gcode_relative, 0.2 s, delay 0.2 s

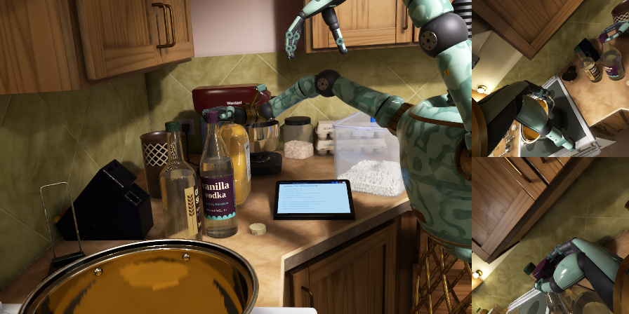R 546 -335 1250, 42 90 4, 91 -42 0, 33, tips 12 12 105, 18 58 106, 3 58 105. L 330 -14 1414, 0 0 -100, -100 0 0, 81, tips 13 10 103, 18 -89 104, 3 -89 105. Camera 514 840 1448, -2 -97 -26, -100 4 -7

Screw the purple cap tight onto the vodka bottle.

T1 G91 G1 X-0.4 Y0.6 Z0.3 A0.1 B0.0 C-2.0 S16.9
T1 M100 (thumb) 1.0 3.6 0.0
T1 M100 (index) 0.0 -2.6 0.1
T2 G91 G1 X-0.3 Y0.1 Z0.4
